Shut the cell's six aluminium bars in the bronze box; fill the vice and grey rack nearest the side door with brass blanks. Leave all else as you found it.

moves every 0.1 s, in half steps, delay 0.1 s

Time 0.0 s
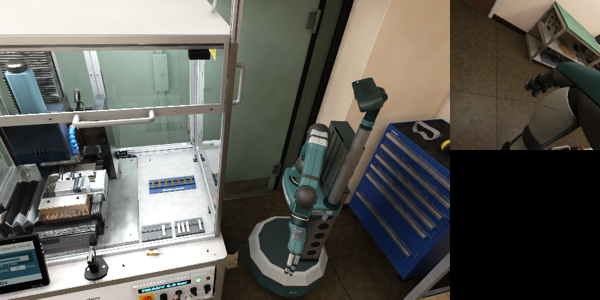C538 R579733393500600500466500406096t515488623i521606624m504606625e615671504

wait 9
R502504508t500501500i500499500m500499500
R508528539508502498500t500512501i500488501m500488500
R514552575513502495500t500512501i500486501
R515564595515504495500t500514501i500487500m500488500
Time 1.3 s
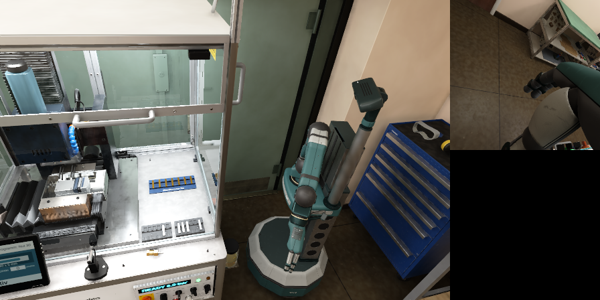C538 R580737398501600503466504406088t515495624i521597625m504599625e615670506

R509564600517506494500t500512500i500488500m500488500
R503564600517508492500t500512500i500488500m500488500
R497562601517508492500t500512500i500488500m500488500
R498560603517508492500t500511500i500488500m500488500
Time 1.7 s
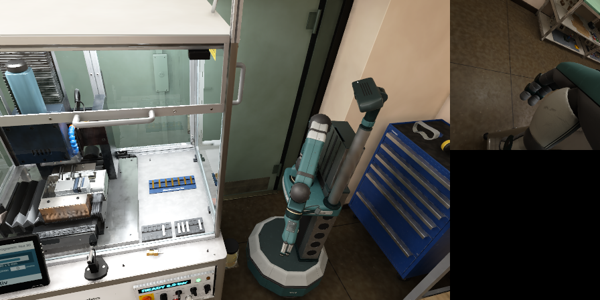C538 R582751420506599514462515409058t515510624i521581625m504584625e618666516

R496558603517510492500t500510500i500495500m500489500
R494556604517512492500t500502500i500496500m500495500
R490554605517514492500t500503500m500497500
R485552608515516493500i500497500
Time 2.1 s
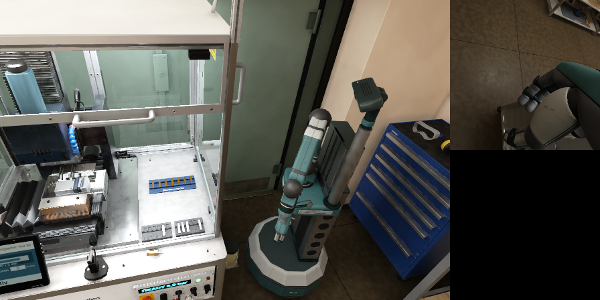C538 R582764442513596524456528415039t515519625i521573625m504573625e620663524

R479550609515518493500t501512498i500492499m500495499
R477548609514522491500t500504499i500497499m500498499
R477546611512524491500t500499500i500502500m500501500
R478544613510526492500
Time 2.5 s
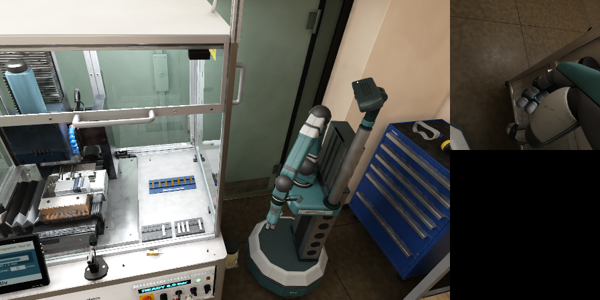C538 R579774465523592531446539425027t516526624i521568625m504570625e621662530

R482542614510528492500
R488542615512530489500
R493540610510528490500
R495524573507518494500
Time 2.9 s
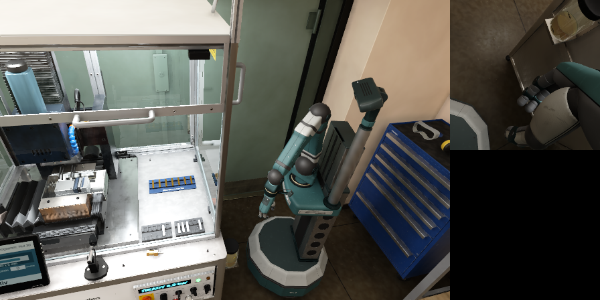C538 R577783489536588532435548442034t515523624i521571625m504572625e621662535

hold
R495500505
R496500501500500500500
hold
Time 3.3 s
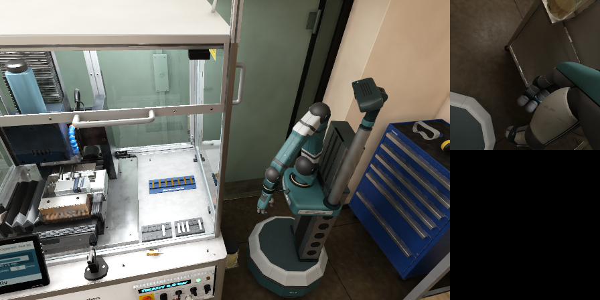C538 R577785495539587531432550446034t515523624i521571625m504572625e621662536

hold
R498496500
R498490502e500490500
R500484500e498482498
R500478500e497476497
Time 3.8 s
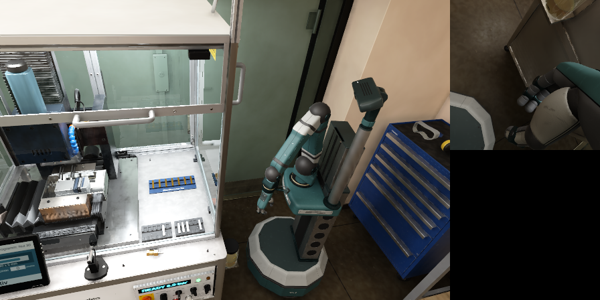C538 R577784495539587531432550446034t515523624i521571625m504572625e622661536

R500472500e498472498
R500464500e500464498
R500460500e500460500
R500454500e503458503
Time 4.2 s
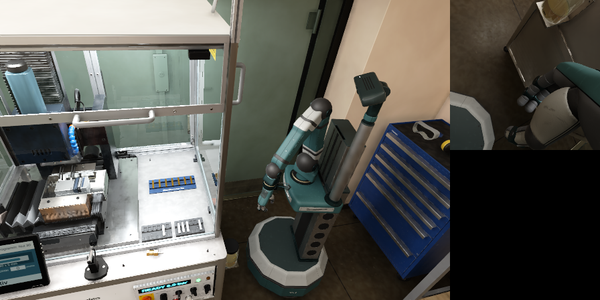C538 R577778495539587531432550446034t515523624i521571625m504572625e621655536

R500448500e508458507
R500450500e505458505
R500456500e502458502
R500458500e500458500
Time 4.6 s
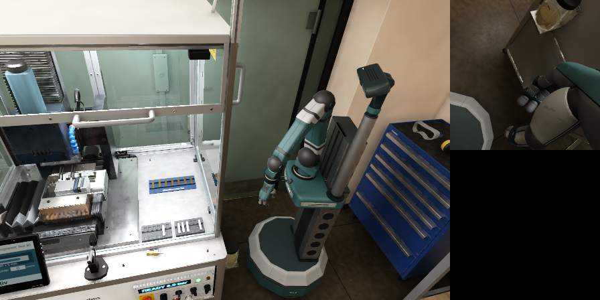C538 R577768495539587531432550446034t515523624i521571625m504572625e623646537

R500458500e500458498
R500458502e498458498
R500458502e498458498
R500458500e500458500
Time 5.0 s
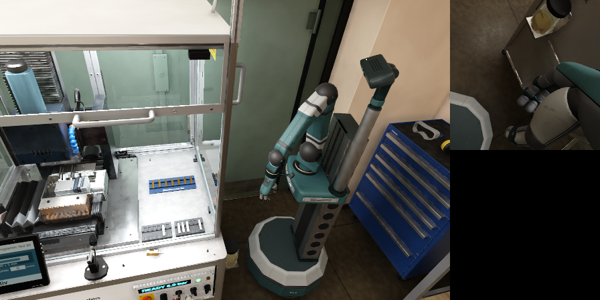C538 R577760495539587531432550446034t515523624i521571625m504572625e623637537

R500460500e498460498
R500458500e500458500
R500458500e500458500
R500458500e498458498
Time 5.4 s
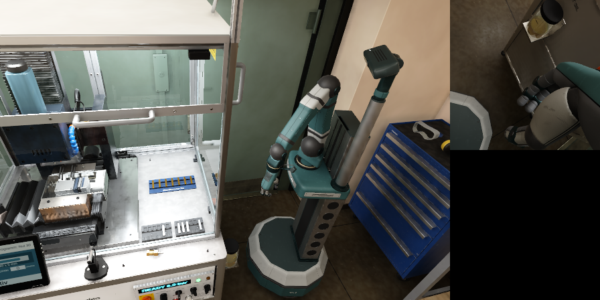C538 R577750495539587531432550446034t515523624i521571625m504572625e622628537

R500458500e500458500
R500458500e500458500
R500458500e500458500
R500460500e498458498
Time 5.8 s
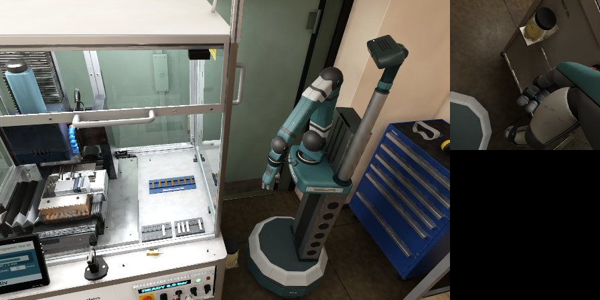C538 R577741495539587531432550446034t515523624i521571625m504572625e623619537

R500456500e500458500
R500456500e500458500
R500458500e500458498
R500458502e500458500
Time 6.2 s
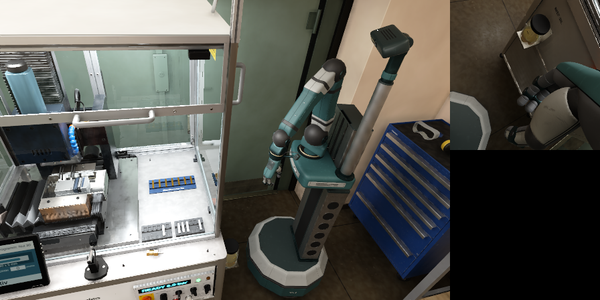C538 R577731495539587531432550446034t515523624i521571625m504572625e623609537

R500458502e500458500
R500460500e498458498
R500458500e500458500
R500458500e500458500
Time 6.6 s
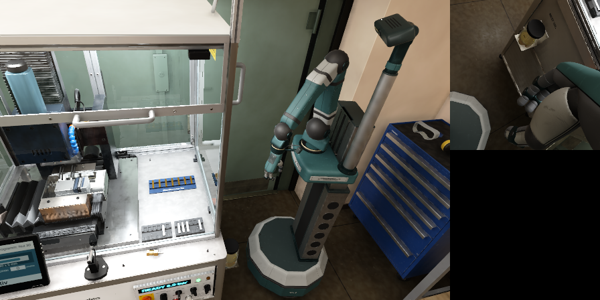C538 R577723495539587531432550446034t515523624i521571625m504572625e622600537

R500458500e500458500
R500456500e500458500
R500456500e500458500
R500458500e500458500
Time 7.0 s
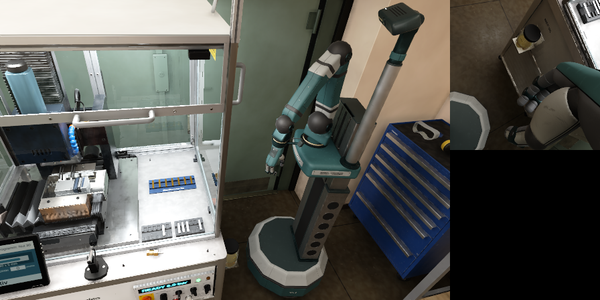C538 R577714495539587531432550446034t515523624i521571625m504572625e623591537

R500460500e498458498
R500458500e500458500
R500460500e498458498
R500458500e500458500
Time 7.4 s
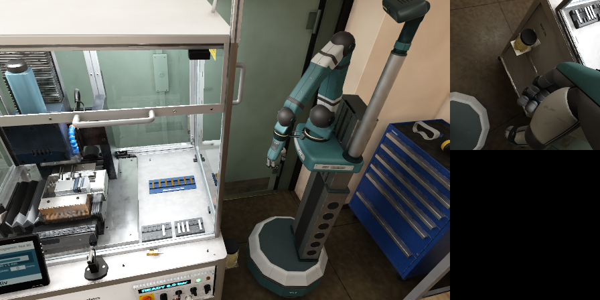C538 R577705495539587531432550446034t515523624i521571625m504572625e622582537

R500456500e500458500
R500458500e500458500
R500458502e500458500
R500460502e500458498
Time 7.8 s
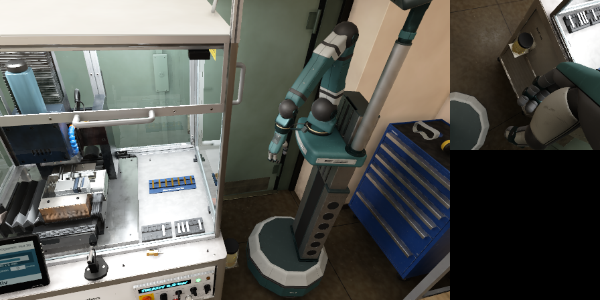C538 R577696495539587531432550446034t515523624i521571625m504572625e622573537

R500462500e495458497
R500470500e490458492
R500476500e492470493
R500484500e498482498
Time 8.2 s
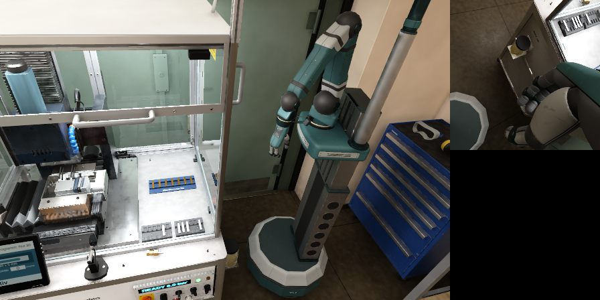C538 R577688495539587531432550446034t515523624i521571625m504572625e621564536

R500490500e502492502
hold
hold
hold
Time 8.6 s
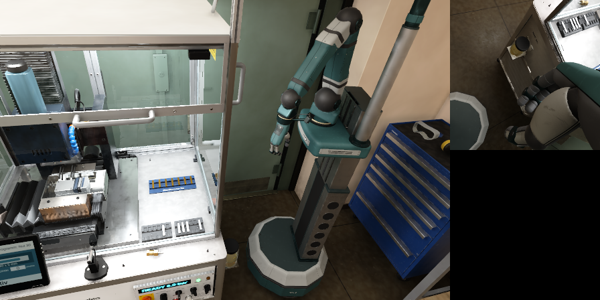C538 R577686495539587531432550446034t515523624i521571625m504572625e621562536

R500496500
R500488500e500488500
R500478500e498478498
R500478500e498478498
hold
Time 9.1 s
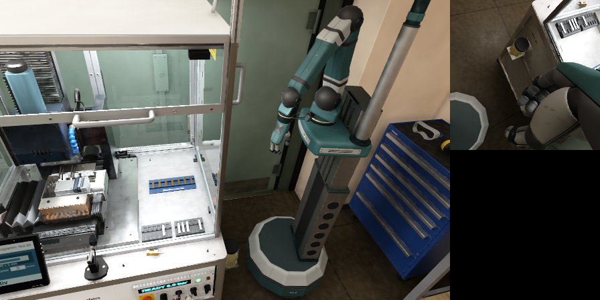C538 R577683495539587531432550446034t515523624i521571625m504572625e621559536

hold
hold
hold
E502500
E512502
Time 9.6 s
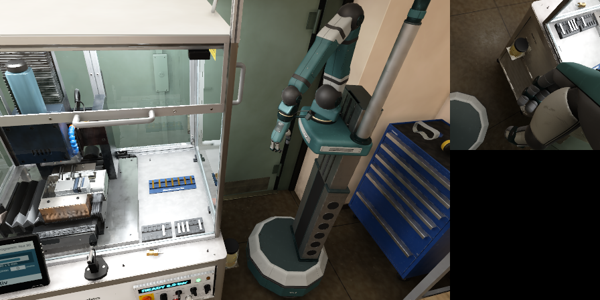C538 R577682495539587531432550446034t515523624i521571625m504572625e621558536

E531506
E555511
E582516
E606521
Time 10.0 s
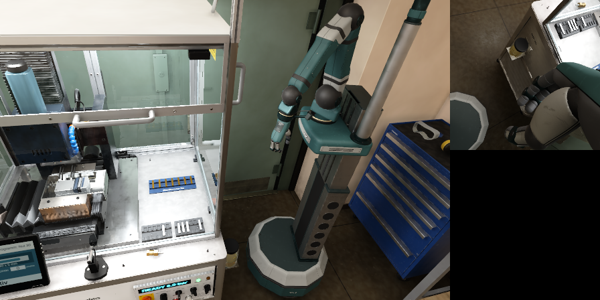C538 R577682495539587531432550446034t515523624i521571625m504572625e621558536

E629525
E648528
E663531
E674533
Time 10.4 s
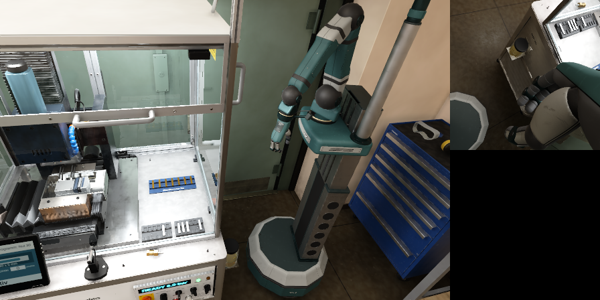C538 R577682495539587531432550446034t515523624i521571625m504572625e621558536

E680535
E681535
E677534
E669532
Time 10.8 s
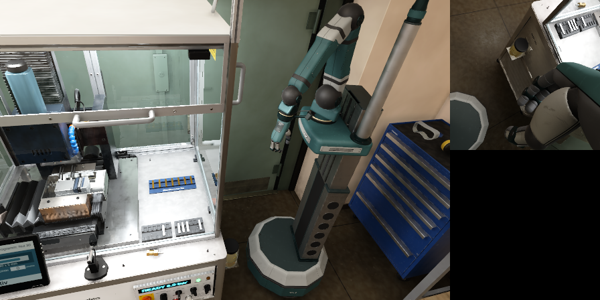C538 R577682495539587531432550446034t515523624i521571625m504572625e621558536

E656530
E639527
E618523
E594518
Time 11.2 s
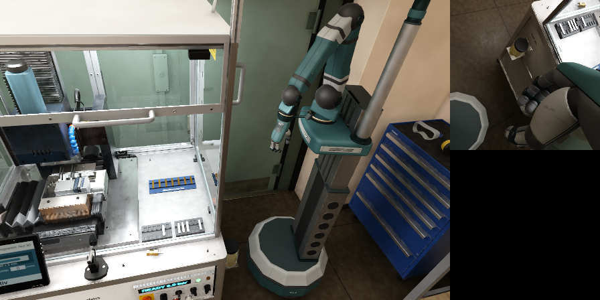C538 R577682495539587531432550446034t515523624i521571625m504572625e621558536

E568513
E541508
hold
hold
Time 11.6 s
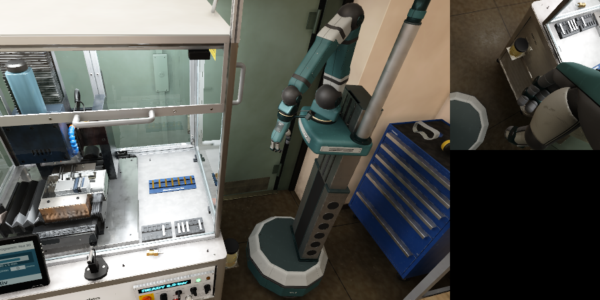C538 R577682495539587531432550446034t515523624i521571625m504572625e621558536

hold
hold
hold
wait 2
B498500495
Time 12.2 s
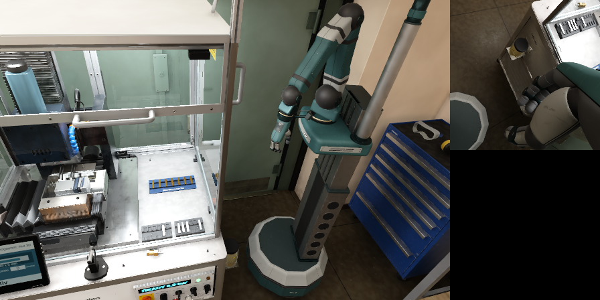C538 R577682495539587531432550446034t515523624i521571625m504572625e621558536

B495500485
B492500473
R500498503 B488500463
B485501453
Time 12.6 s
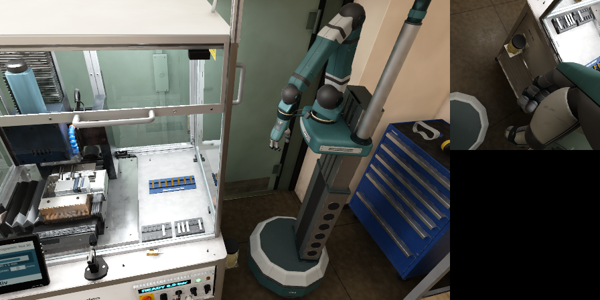C538 R577682499541587529430550450034t515523624i521571625m504572625e623558537

B482501443
B480501435
B477501429
B476502424
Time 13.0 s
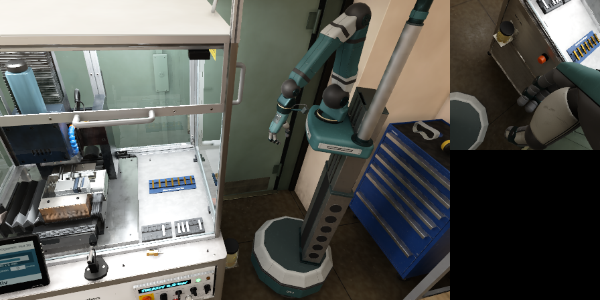C538 R578682511545587522422550463034t515523624i521571625m504572625e630558540

B475502421
R499500502 B474502421
B474502421
B475502422
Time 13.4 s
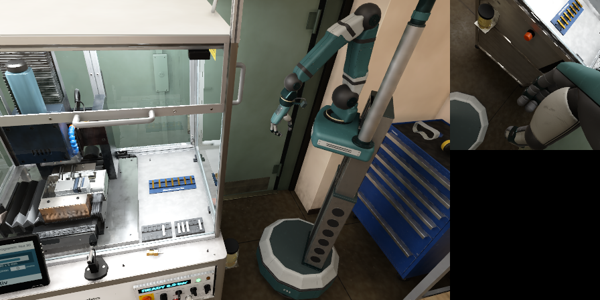C538 R583682524549587512416550479034t515523624i521571625m504572625e640558542

B476502426
B478502432
B480501438
R500500500 B483501447
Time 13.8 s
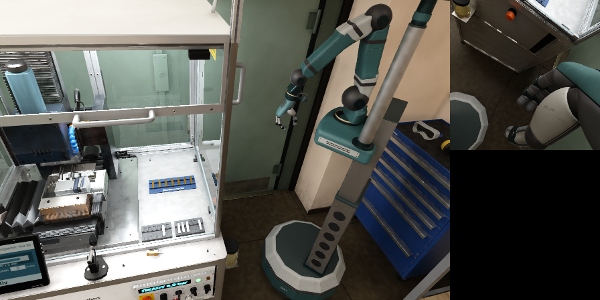C538 R592682538550587500413550501034t515523624i521571625m504572625e651558541

B486501455
R500500500 B489501465
B492501476
B496500488
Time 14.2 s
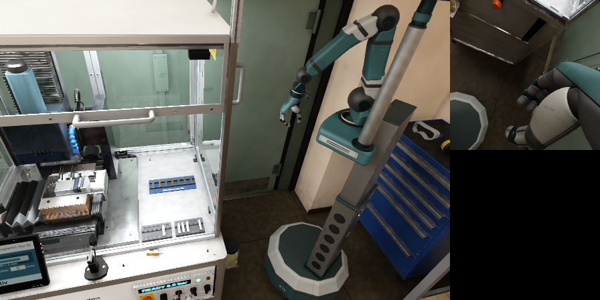C538 R597682544550587493414550511034t515523624i521571625m504572625e657558540

R500500498 B497500500
B493500512
B485500525
B477500539
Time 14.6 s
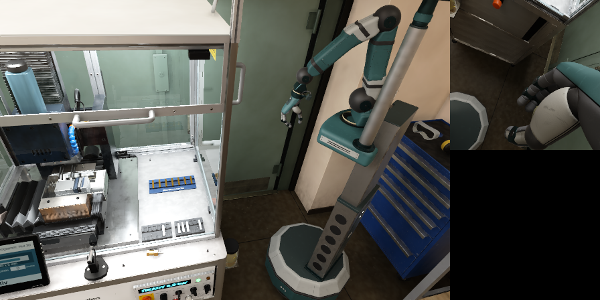C538 R599682542550586494414550511034t515523624i521571625m504572625e659558539

B470499550
R502500498 B465498561
B460498568
B456497573
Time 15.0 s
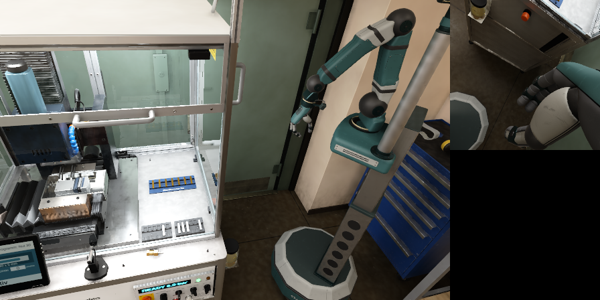C538 R608682520550587501414550497034t515523624i521571625m504572625e666558528

R502498498 B453497578
R504498498500498500500 B452496580
B452496579
B453497577
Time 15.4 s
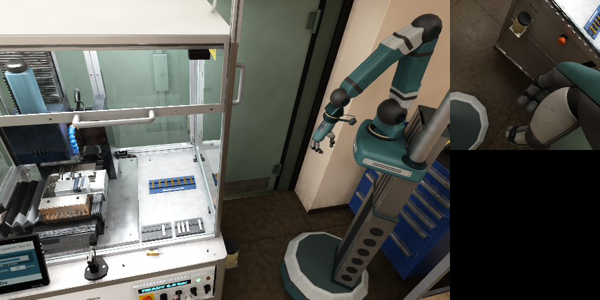C538 R627682492548586513417550477034t515523624i521571625m504572625e681558513

B456497571
B459497567
B464498558
B471498547
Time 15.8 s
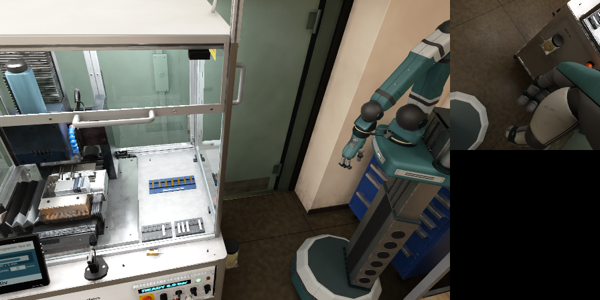C538 R647682473545586522422550462034t515523624i521571625m504572625e699558503

B478499536
B485499524
R497500501500502500500 B492499511
R496500502
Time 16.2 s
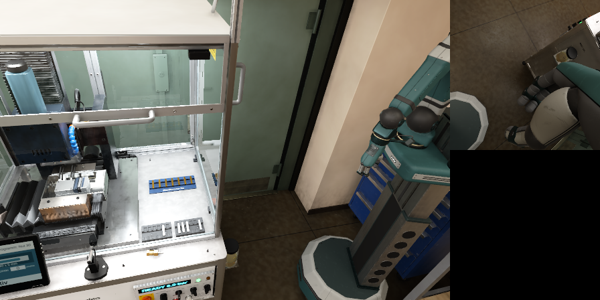C538 R661682463542587527427550453034t515523624i521571625m504572625e709558499

hold
hold
hold
R503500499
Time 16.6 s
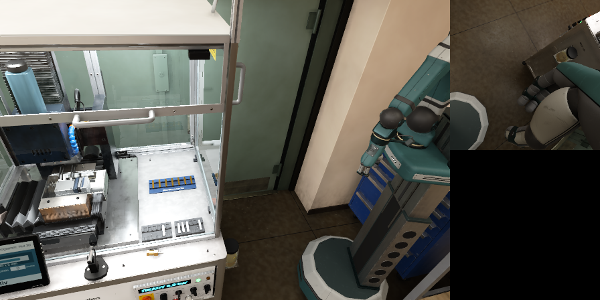C538 R661682463542587527427550454034t515523624i521571625m504572625e710558499

hold
hold
hold
hold
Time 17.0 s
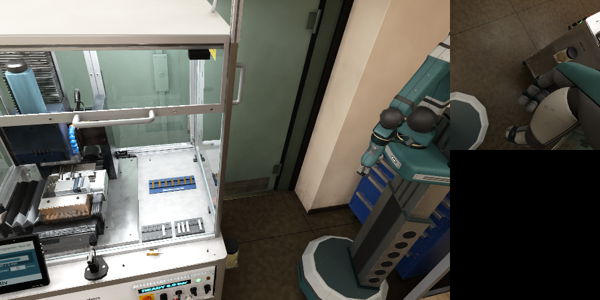C538 R661682463542587527427550454034t515523624i521571625m504572625e710558499

B500500500 E497499
E486498
E465497
E439494
E412492
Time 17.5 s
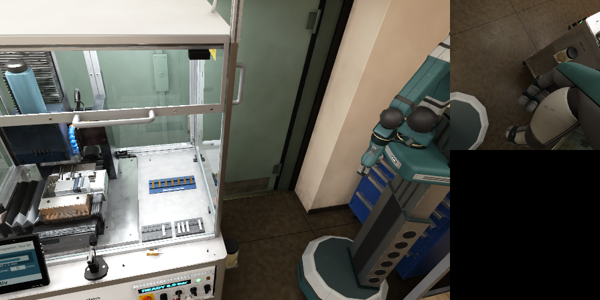C538 R661682463542587527427550454034t515523624i521571625m504572625e710558499

E386489
E364487
E346486
E332485
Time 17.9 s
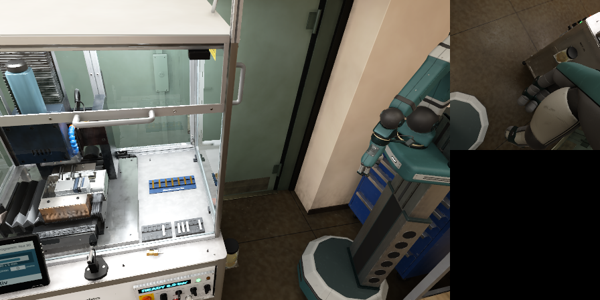C538 R661682463542587527427550454034t515523624i521571625m504572625e710558499

E324484
E322483
E325483
E333484
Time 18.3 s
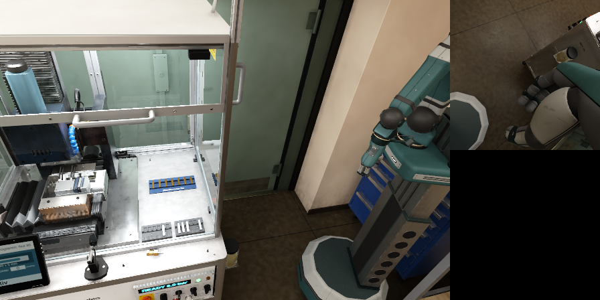C538 R661682463542587527427550454034t515523624i521571625m504572625e710558499

E345486
E364488
E386490
E412492
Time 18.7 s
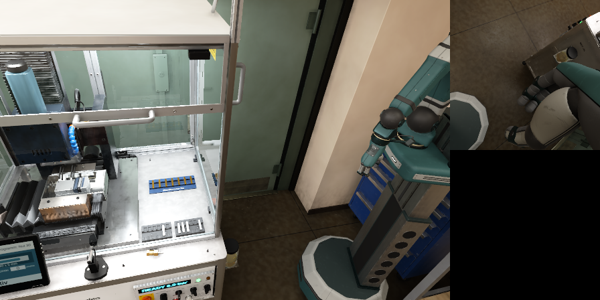C538 R661682463542587527427550454034t515523624i521571625m504572625e710558499

E440494
hold
hold
hold
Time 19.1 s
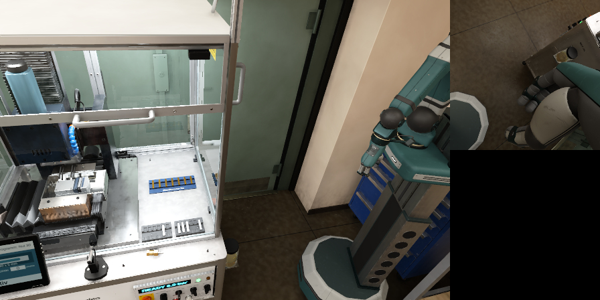C538 R661682463542587527427550454034t515523624i521571625m504572625e710558499

hold
hold
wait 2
R455494478491518511500
R410488457481534523500
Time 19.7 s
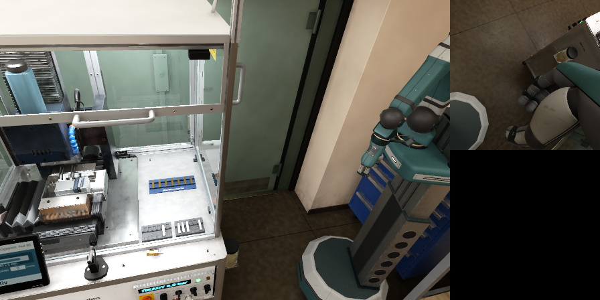C538 R660682463542587526426549454034t515522624i521571625m504572625e710558499

R389484450475540525500
R389480454473542526500
R390476458471540526500
R388470462469540524500
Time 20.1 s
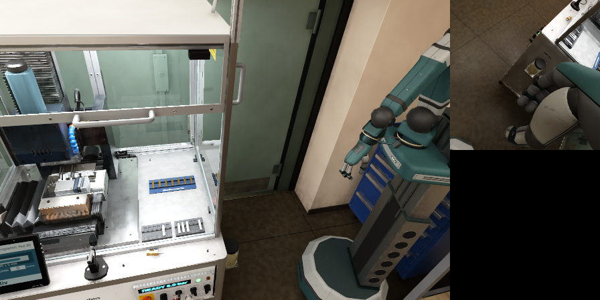C538 R637678451529596498408528472034t515522624i521571625m504572625e704559495

R388466464469538524500
R387462468467538524500
R390456474465536523500
R392452478465534523500
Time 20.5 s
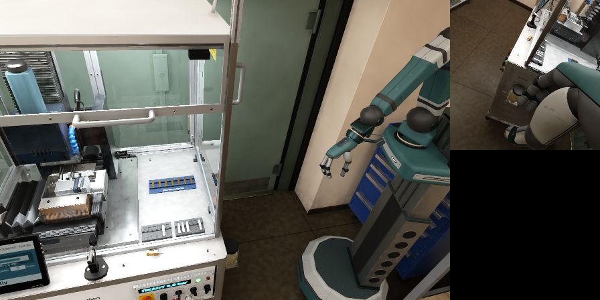C538 R613671442509595470400508495034t515522624i521571625m504572625e697561493

R393446483463534523500
R394444487461532523500
R394438491459530523500
R397436495459530523500
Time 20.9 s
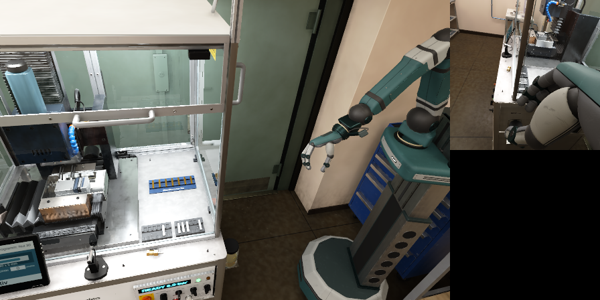C538 R590659437486583447402495519034t515522624i521571625m504572625e690563491

R399432499456528522500
R402428505456526522500
R407424510455524524500
R411420515453522524500
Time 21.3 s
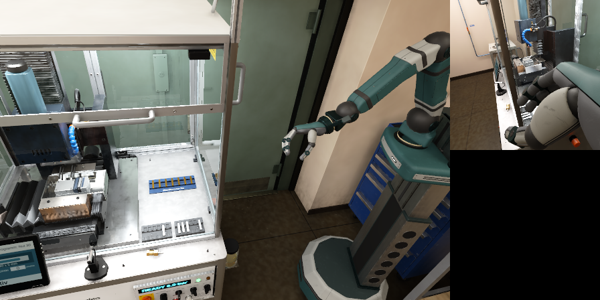C538 R570645435465563431408490537034t515522624i521571625m504572625e682566489

R414418521451520524500
R418416525451516526500
R423416530451514526500
R428414533451512526500
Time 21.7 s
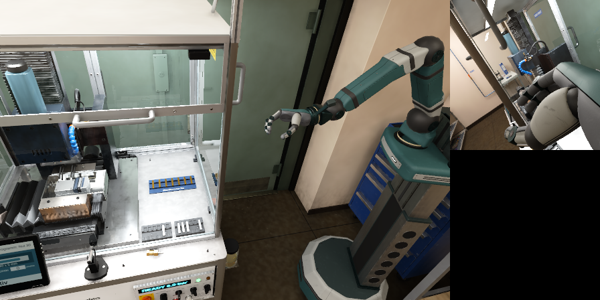C538 R549624439445525420417491555034t515522624i521571625m504572625e675570489

R434414539451508526500
R441414542451506526500
R445414545449504529500
R454420548453500528500
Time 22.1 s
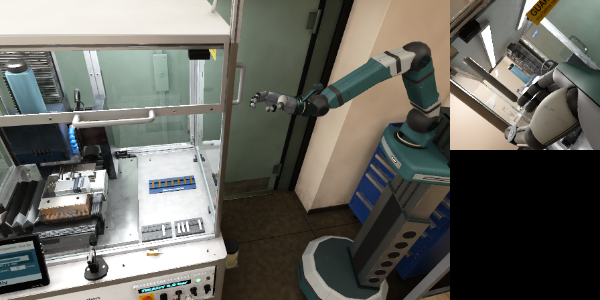C538 R536604446440485422421497561034t515522624i521571625m504572625e667575489

R472452534472500518500
R490482515489500507500
hold
hold
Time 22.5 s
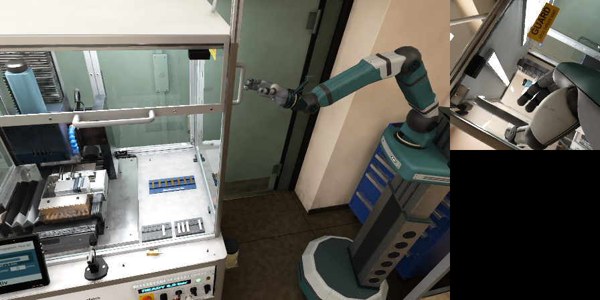C538 R531595451443466426421500561034t515522624i521571625m504572625e661580490

hold
hold
R500500502
R500500502
R498500502
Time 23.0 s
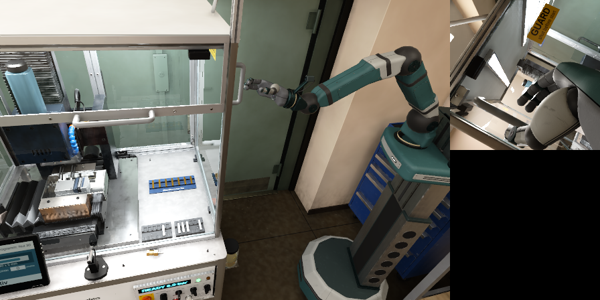C538 R531595451442465426421500561034t515522624i521571625m504572625e661580490

hold
hold
hold
R476496485t500505500i500496500m500495500
R452492472500498498500
